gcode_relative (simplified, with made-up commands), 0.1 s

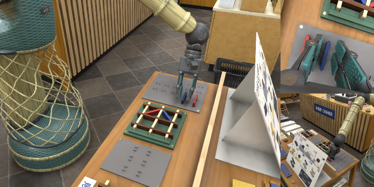R 961 -170 36, 0 -38 -93, -100 2 0, 28. Camera 1062 -937 575, -28 76 -58, 93 36 2

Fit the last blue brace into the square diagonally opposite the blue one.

G91 G1 X0.1 Y-0.6 Z0.4 A0.0 B0.0 C0.0 S0.1
